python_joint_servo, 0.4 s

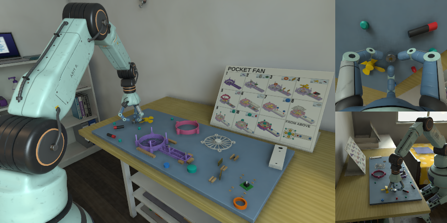R joints -31 33 88 -7 49 -59, 454 283 33, 0 1 -100, -7 100 1, 34, tips 0 -25 133, 21 12 132, -21 12 132. Torso joints 147. Base. Camera -111 -498 441, 67 64 -37, 67 -74 -6
arm.servo_j([-0.538, 0.572, 1.544, -0.127, 0.857, -1.026])
arm.gripper.move(0.034)
arm.move_thumb(0.000, -0.025, 0.133)
arm.move_index(0.021, 0.012, 0.132)
arm.move_middle(-0.021, 0.012, 0.132)
torso.move(0.147)
base.move(0.000, 0.000, 0.000)

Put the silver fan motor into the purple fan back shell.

arm.servo_j([-0.537, 0.580, 1.546, -0.128, 0.846, -1.026])
arm.move_thumb(0.000, -0.025, 0.132)
arm.move_index(0.022, 0.012, 0.133)
arm.move_middle(-0.022, 0.012, 0.133)
